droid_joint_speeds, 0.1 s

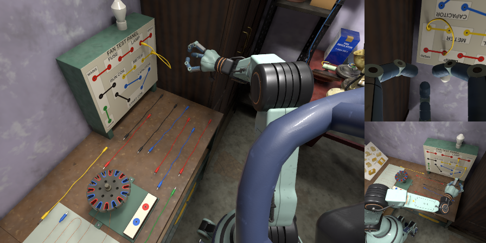R joints 63 22 102 -66 -59 -16, 457 -483 359, 97 -20 -14, 24 89 38, 26, tips 0 -21 132, 18 10 132, -19 10 132. Torso joints 265. Base. Camera 140 236 852, 26 -58 -77, -88 -46 5

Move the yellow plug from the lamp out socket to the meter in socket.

[-0.07, -0.09, 0.08, 0.04, 0.00, 1.28, 0.81, 0.000, 0.000, 0.000, 0.000, 0.000, 0.000, 0.000, 0.000, 0.000, 0.000, 0.000, 0.000, 0.00]
